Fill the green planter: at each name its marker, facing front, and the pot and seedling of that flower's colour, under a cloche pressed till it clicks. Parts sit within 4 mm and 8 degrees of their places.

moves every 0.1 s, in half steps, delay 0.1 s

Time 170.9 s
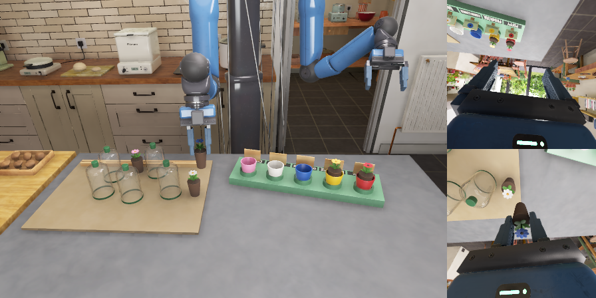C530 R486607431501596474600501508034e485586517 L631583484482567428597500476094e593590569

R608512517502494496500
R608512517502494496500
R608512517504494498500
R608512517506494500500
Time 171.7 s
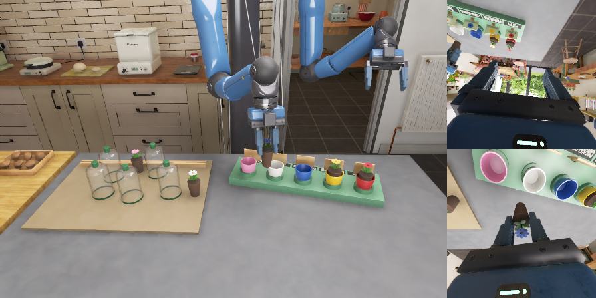C530 R534613439504598478599499515034e498585518 L631583484482567428597500476094e593590569

R595512514504494500500
R577512514
R559510511502498500500
R539506507502498500500
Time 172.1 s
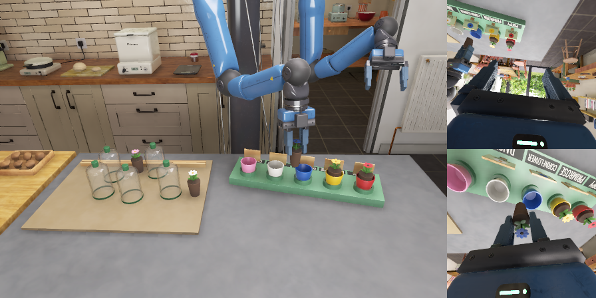C530 R554616442504598482598500518034e507583514 L631583484482567428597500476094e593590569

R522502504
R508500501
R502500500
hold
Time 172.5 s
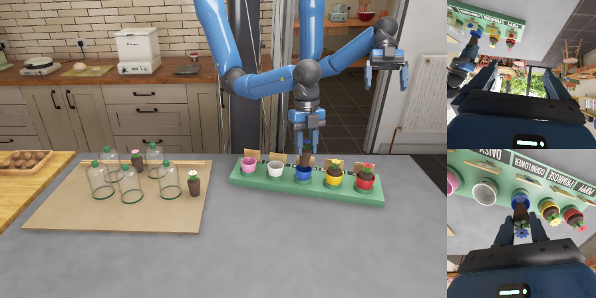C530 R561617443504598483598500519034e510581513 L631583484482567428597500476094e593590569

hold
hold
R500508500
R500518500498500502500
R500528500
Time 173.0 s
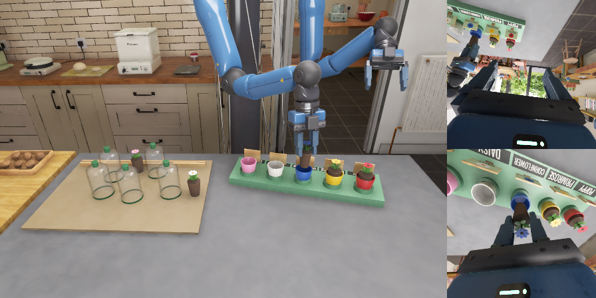C530 R561618443504598482598500519034e509581513 L631583484482567428597500476094e593590569

R502532500
R502534500
R500534502
R500528502
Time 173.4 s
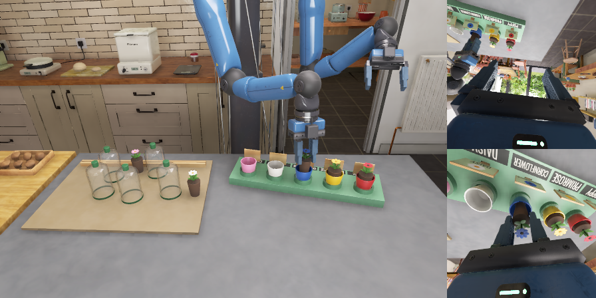C530 R561625443503598482598501519034e509582514 L631583484482567428597500476094e593590569

R500518500
R498512500
R498508500
hold
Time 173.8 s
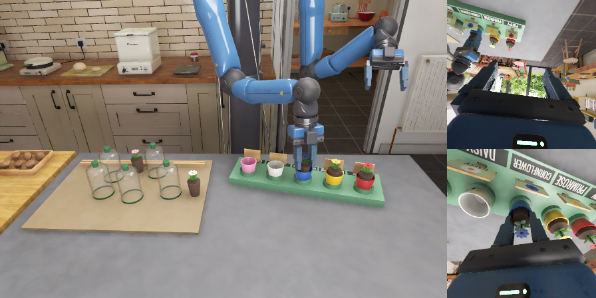C530 R561629443503598482598500519034e508582515 L631583484482567428597500476094e593590569

hold
R500500500500500500514
hold
hold
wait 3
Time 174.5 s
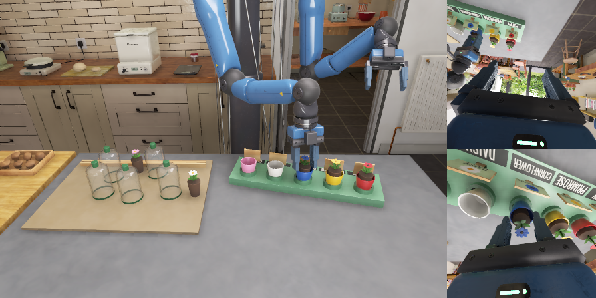C530 R561630443503598482598500519048e508582515 L631583484482567428597500476094e593590569

hold
hold
R500492502
R500482502
R500468500
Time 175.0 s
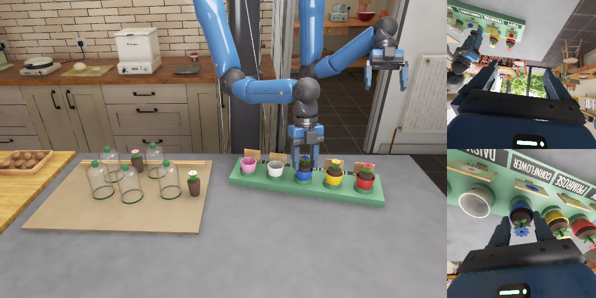C530 R561629444503598482598500519048e508582515 L631583484482567428597500476094e593590569

R500452500
R496434498498498498500
R490424497496496496500
R474428496494492496500
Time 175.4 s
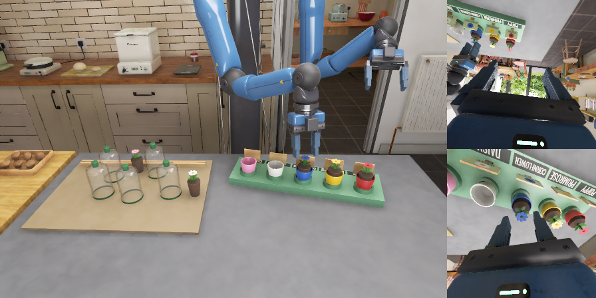C530 R560617443504598481598500520048e509582514 L631583484482567428597500476094e593590569

R457440493494488496500
R439462491494484496500
R423484490494480498503
R411502491496478500500
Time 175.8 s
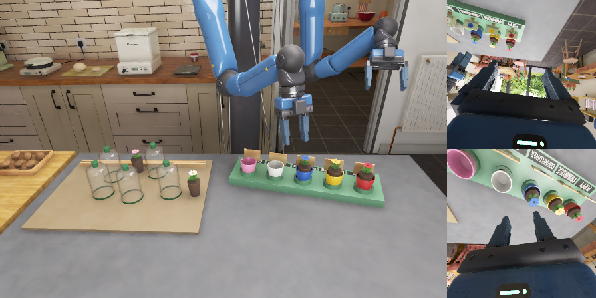C530 R549606442510597476595498530048e505583515 L631583484482567428597500476094e593590569

R405512490498476504500
R405518490498476506500
R405522492500476506500
R405524492502476504500
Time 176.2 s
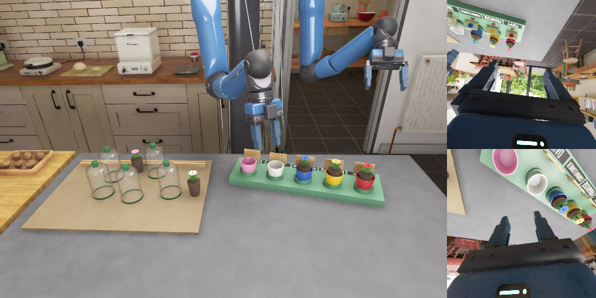C530 R529609439512597477588501547051e495586519 L631583484482567428597500476094e593590569

R403524492502474504500
R403524492502474506500
R403524492504476506500
R405522492504476504500
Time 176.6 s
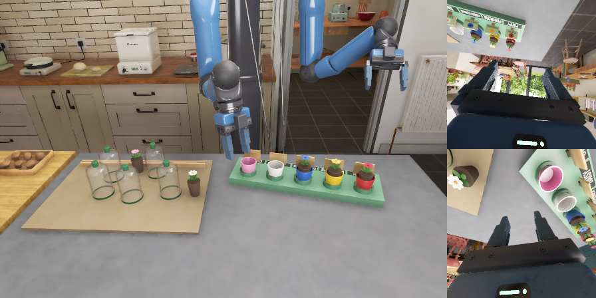C530 R507614438513597481577502563051e489587521 L631583484482567428597500476094e593590569

R405522492504476504500
R409522491502476504500
R415522493502476504500
R429520494504480502500
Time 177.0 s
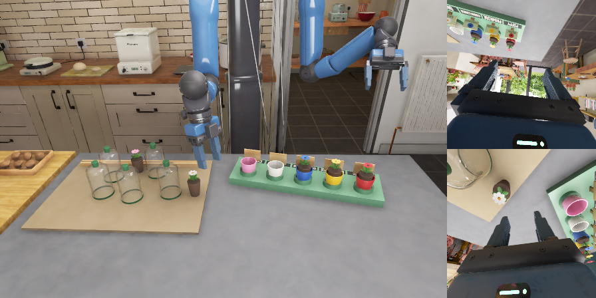C530 R487619436514598487564501577051e484587519 L631583484482567428597500476094e593590569

R445514494502486502500
R464510497500492502500
R480506500500496502500
R492502501500498500500
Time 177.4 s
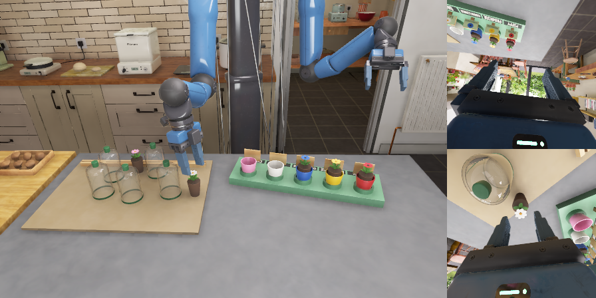C530 R476622435515598490556500583051e480586517 L631583484482567428597500476094e593590569

hold
R500498500
hold
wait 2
R502512500
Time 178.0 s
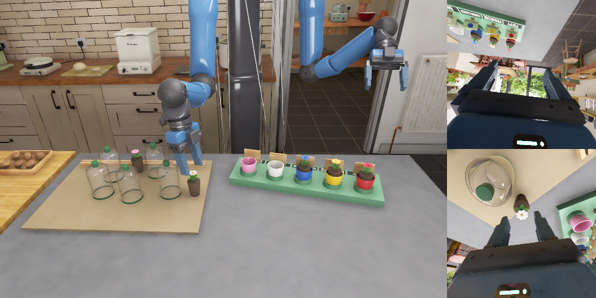C530 R475622435515598490556500583051e480586517 L631583484482567428597500476094e593590569

R502528500500500500497
R502542502
R502548502
R500542502
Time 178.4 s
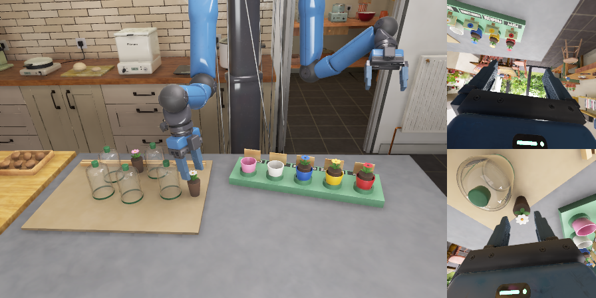C530 R476628435515598490556500583051e480586518 L631583484482567428597500476094e593590569

R500528500500500502497
R500516500
R500508500500500500497
hold
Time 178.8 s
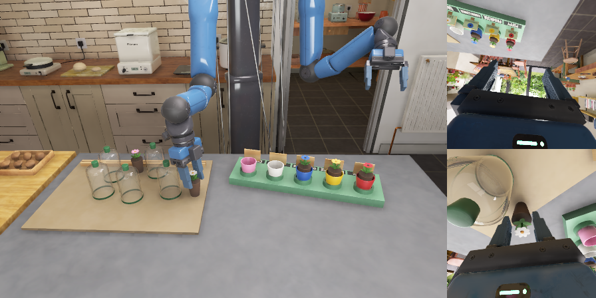C530 R476635435514599490556500583045e481587519 L631583484482567428597500476094e593590569

R500500500500500500497
hold
hold
hold
R500500500500500500497
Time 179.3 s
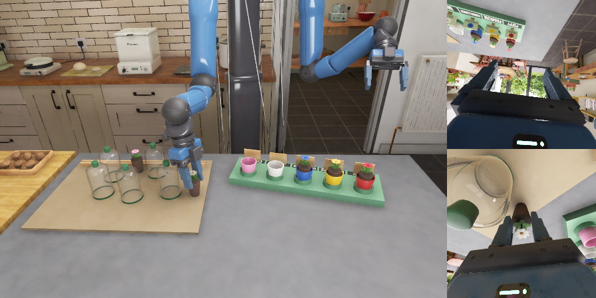C530 R476635435514599490556500583040e481587519 L631583484482567428597500476094e593590569

R500500500500500500496
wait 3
R500498500
hold
hold
R500500500
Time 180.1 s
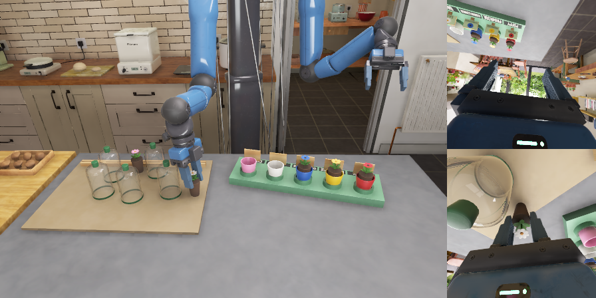C530 R476635435514599490556500583036e481587519 L631583484482567428597500476094e593590569

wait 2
R502494500
R506486502
R518476505
R533466509
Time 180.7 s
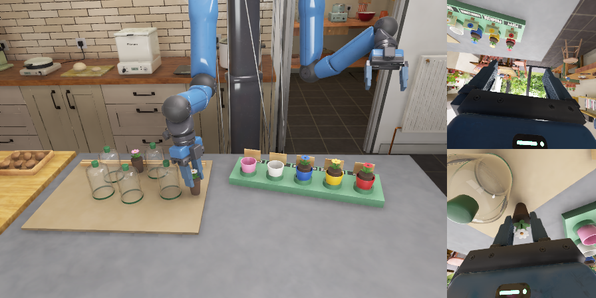C530 R477633435514599490556500583036e481587519 L631583484482567428597500476094e593590569

R551458514
R570454517
R584456521
R594460523
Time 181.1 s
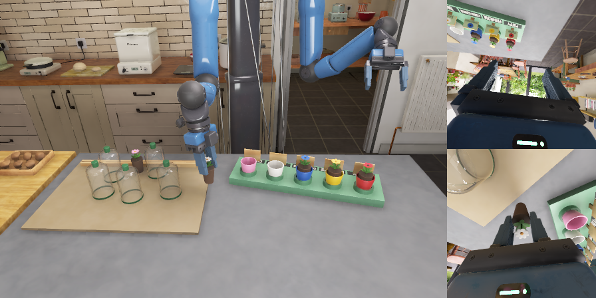C530 R490624438514599490556501583036e484587521 L631583484482567428597500476094e593590569

R598464524
R600468524
R600474524
R602482524
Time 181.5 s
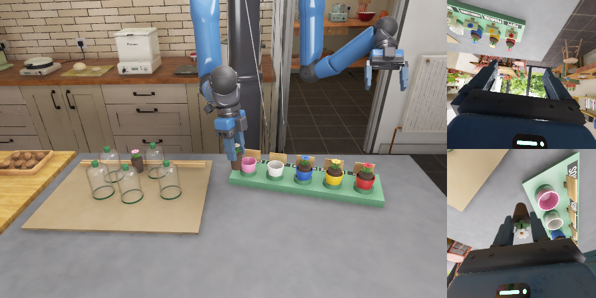C530 R511617443513599490556501583036e488588522 L631583484482567428597500476094e593590569

R598492524
R592500523
R578506518
R559508513
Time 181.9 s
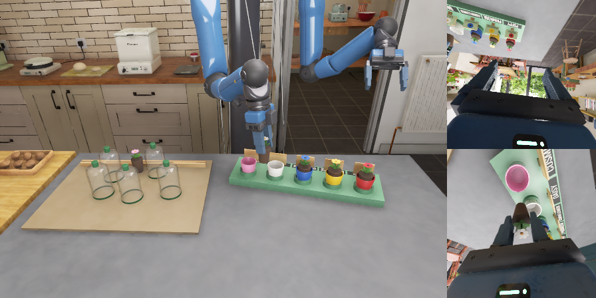C530 R532615448513599490556501583036e494587522 L631583484482567428597500476094e593590569

R537506507
R518504505
R506502502
hold
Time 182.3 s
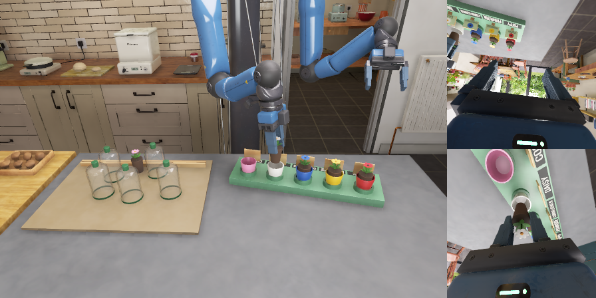C530 R540617450514599490556500583036e496587522 L631583484482567428597500476094e593590569

R500500500
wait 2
R500508502
R500516502
R500526502498500500500
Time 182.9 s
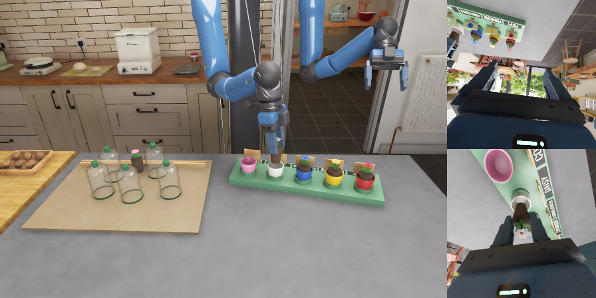C530 R540618450514599490556500583036e496587522 L631583484482567428597500476094e593590569

R500532500
R500534500
R500534500
R500528500
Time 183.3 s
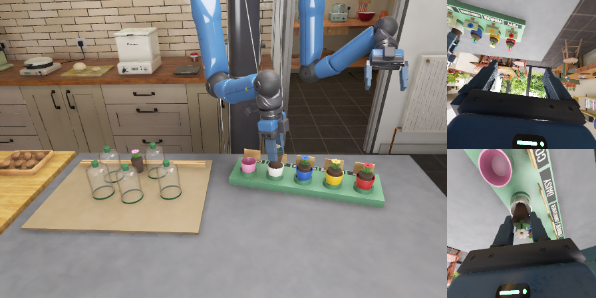C530 R540624450514598490556501583036e495588524 L631583484482567428597500476094e593590569

R498520502
R498512502
R500506500
R500502500
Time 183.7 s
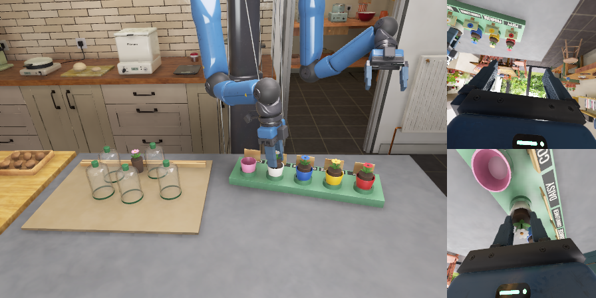C530 R540629450514598490556501583036e494588525 L631583484482567428597500476094e593590569

R500500500
hold
hold
R500500500500500500512
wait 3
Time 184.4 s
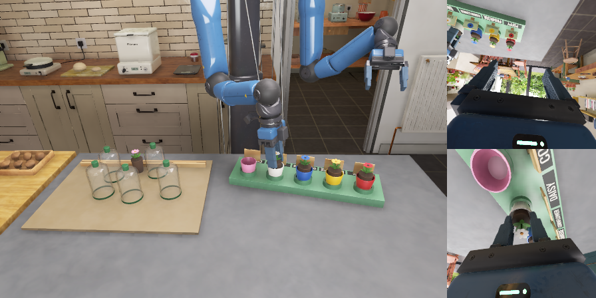C530 R540630450514598490556501583036e494588525 L631583484482567428597500476094e593590569

hold
hold
hold
hold
R500492500
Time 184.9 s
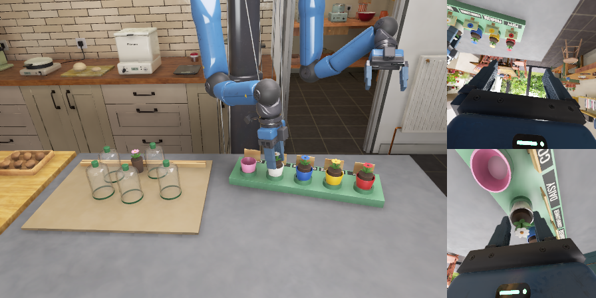C530 R540630450514598490556501583048e494588525 L631583484482567428597500476094e593590569

R500484500
R500474500
R500468500
R500466500
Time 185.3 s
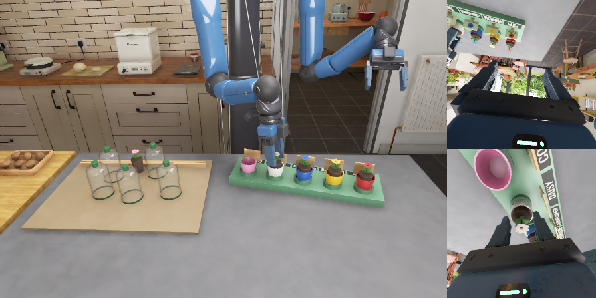C530 R540627450514598489556501583048e495588525 L631583484482567428597500476094e593590569

R500466500
R500466500498500498500
R500466500494500496500
R492460501490500495500
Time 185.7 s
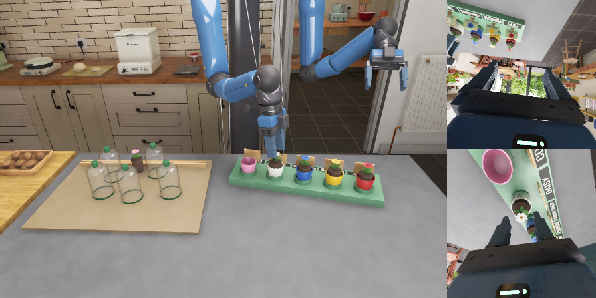C530 R540619450515598489556501583048e495587523 L631583484482567428597500476094e593590569

R482452499487502493500
R466450503487502491500
R446454506487502493500
R427468510490504495500
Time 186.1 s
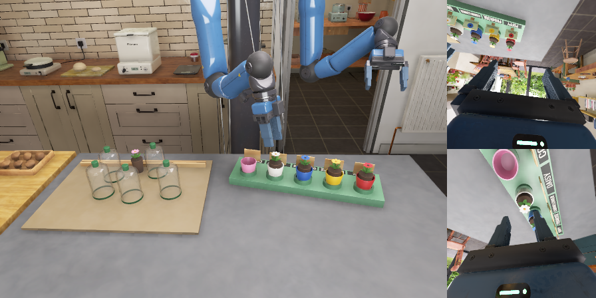C530 R536609450520596480557506582048e493588527 L631583484482567428597500476094e593590569

R411484513494506496503
R403494516494508498500
R399502516494506500500
R397506516494506500500
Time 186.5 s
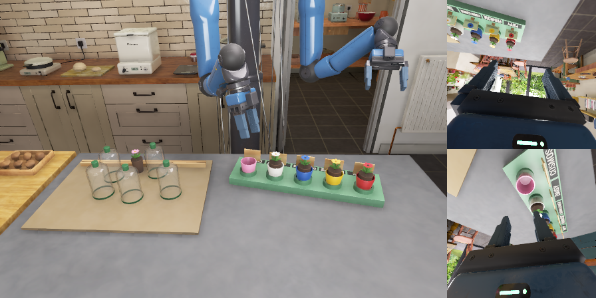C530 R517604453522594473560509579048e487590536 L631583484482567428597500476094e593590569

R399508516496506500500
R397508516496508502500
R395508516494508502500
R397508516494506502500
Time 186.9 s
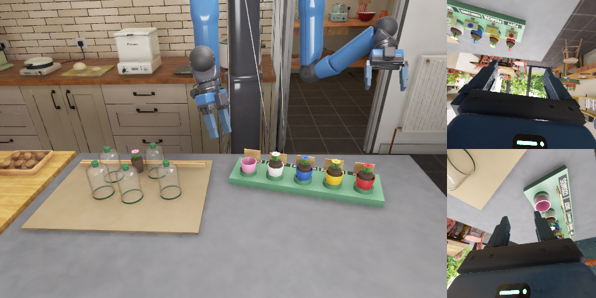C530 R494606457520593468564512576051e485590545 L631583484482567428597500476094e593590569

R397508514496506504500
R395508514498508504500
R395508516498508504500
R395508516498506504500
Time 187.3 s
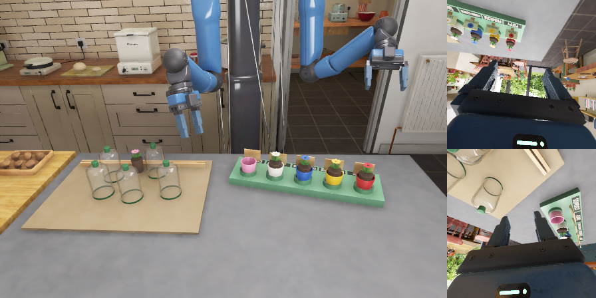C530 R472607460517592464568515572051e487590548 L631583484482567428597500476094e593590569

R395510516498506504500
R395510516498506502500
R397514516500506502500
R401522516504506500500
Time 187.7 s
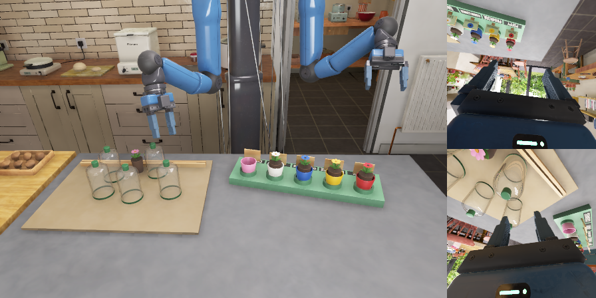C530 R449609464514591462571518569051e485590543 L631583484482567428597500476094e593590569

R407530515508506497500
R421536514510506495500
R439538513513504491500
R461536509515504489500
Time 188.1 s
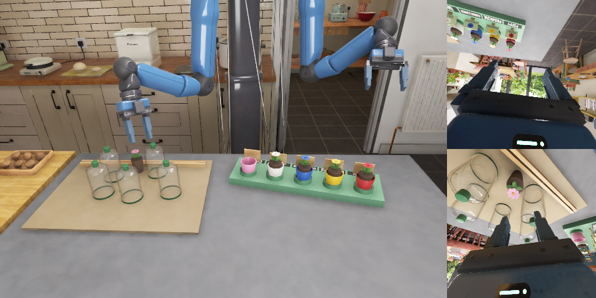C530 R429615468515592465574513566051e477590537 L631583484482567428597500476094e593590569

R476530506513502491500
R490518505509502493500
R498508502506500496500
hold
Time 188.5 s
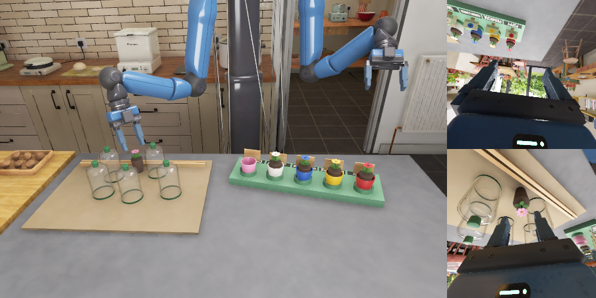C530 R423622469522594473575501566051e471588532 L630583484482567428597500476094e593590569

R500500500
hold
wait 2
R502512500
R502528502500502500497
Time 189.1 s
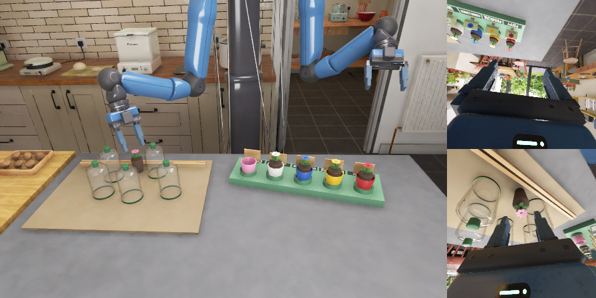C530 R423622469522594474575500566051e470588532 L631583484482567428597500476094e593590569

R502542502
R500548500500500500500
R500540500
R500528500500500500497
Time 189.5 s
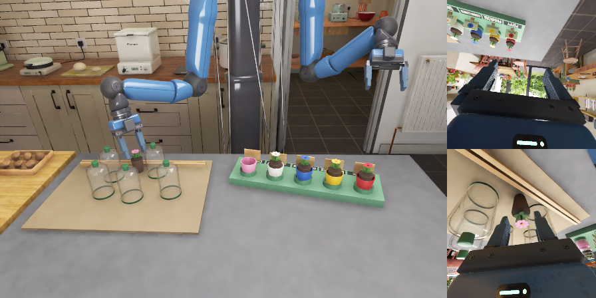C530 R423631469523594474576500566048e472589533 L631583484482567428597500476094e593590569

R500518500
R500510500500500500497
hold
R500500502500500500497
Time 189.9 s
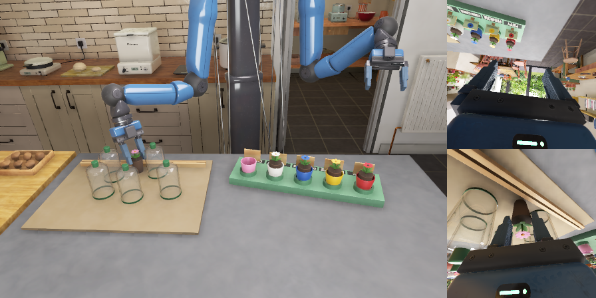C530 R423635469523594474576500566042e472589533 L631583484482567428597500476094e593590569

hold
hold
hold
R500498500500500500497
R500498500500500500496
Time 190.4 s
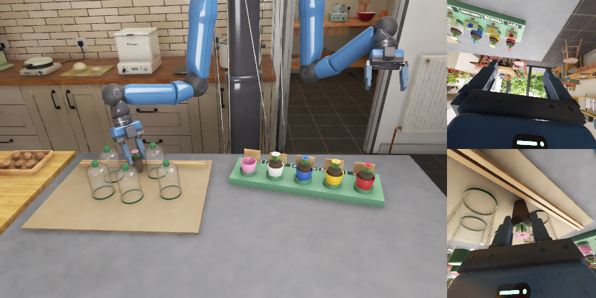C530 R423635470523594474575500566039e472589533 L631583484482567428597500476094e593590569

hold
hold
hold
R500492500498500502500
R500482500
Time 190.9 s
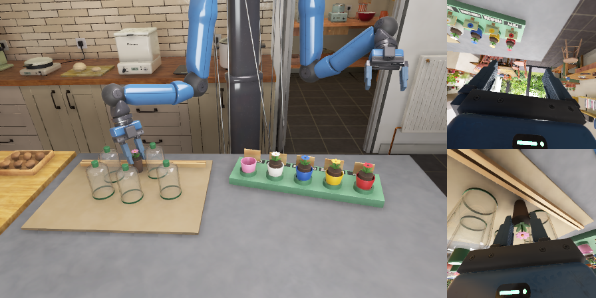C530 R423635470523594474575500566036e472589533 L631583484482567428597500476094e593590569

R500466498496500504500
R498448498491500507500
R500426498485500511500
R504412496481500516500
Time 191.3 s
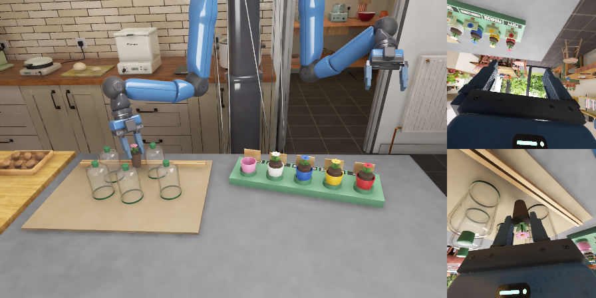C530 R423628469519594471575505565036e473589534 L631583484482567428597500476094e593590569

R511404493479500518500
R523406492479500516500
R543420489481500512500
R561438485484498505500
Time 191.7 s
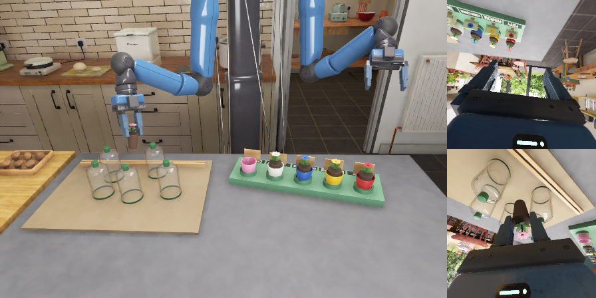C530 R425608468508590457574524563036e478590538 L631583484482567428597500476094e593590569

R577460486488498499500
R591480487493498493500
R601498486499498488500
R603512486503498486500
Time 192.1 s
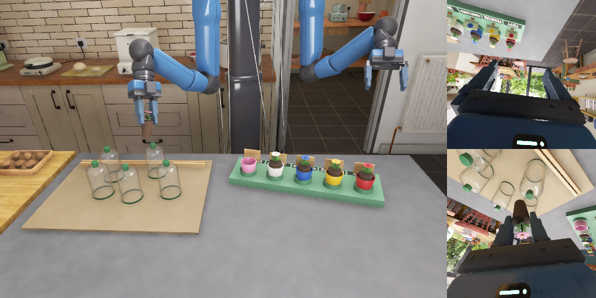C530 R442598465507586449573530561036e485590543 L631583484482567428597500476094e593590569

R605520488507498485500
R605526488509498487500
R603528488509498487500
R604528490511500489500
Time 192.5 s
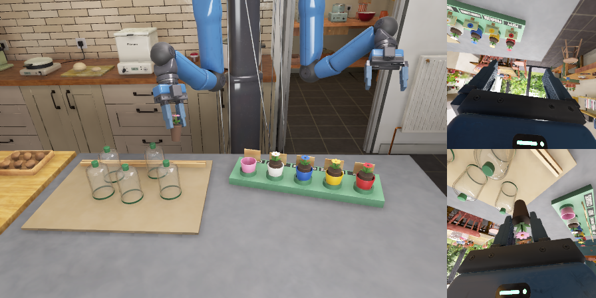C530 R465602462516587453575520563036e489590551 L631583484482567428597500476094e593590569

R604528490513500491500
R604530490513498493500
R603530488513498493500
R601528488514500495500
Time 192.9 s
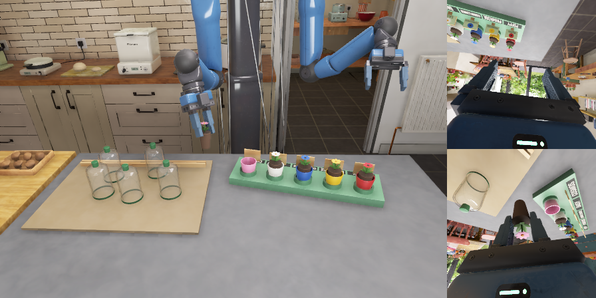C530 R488608460522590461575510565036e487589554 L631583484482567428597500476094e593590569

R597526488512500499500
R591526489512500499500
R576522492510500499500
R560516493508500501500
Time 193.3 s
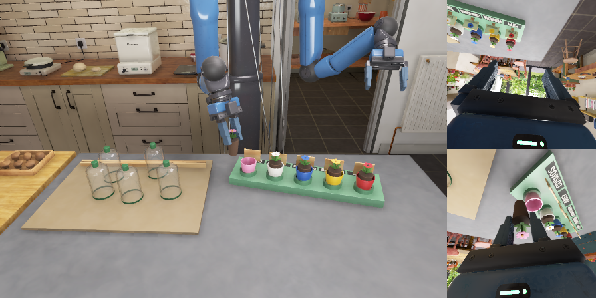C530 R509614457523593470576502565036e484590548 L631583484482567428597500476094e593590569

R538510495
R520506498
R508502499
hold
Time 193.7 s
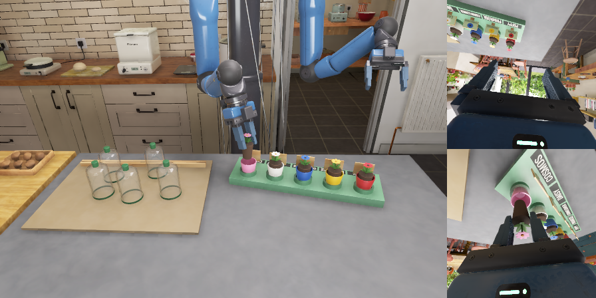C530 R519617456522594473576500565036e485590544 L631583484482567428597500476094e593590569

R500500500502498500500
hold
R500500498500500500500
R500500500
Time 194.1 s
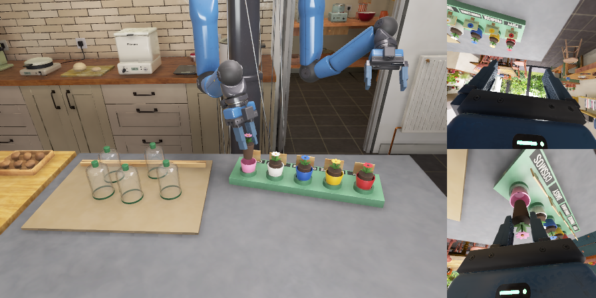C530 R519617456523594474575500566036e485590543 L631583484482567428597500476094e593590569

hold
hold
R500506500
R500514500
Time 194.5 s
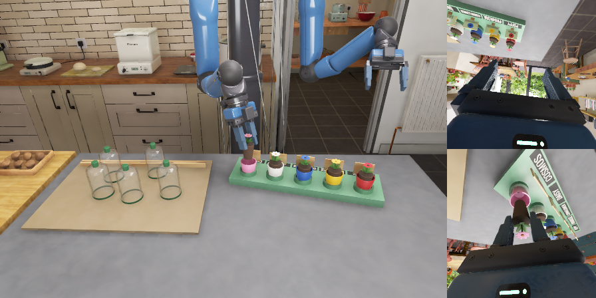C530 R519617456523594474575500566036e485590543 L631583484482567428597500476094e593590569

R500524500500500498500
R500532500
R500534500
R500534502
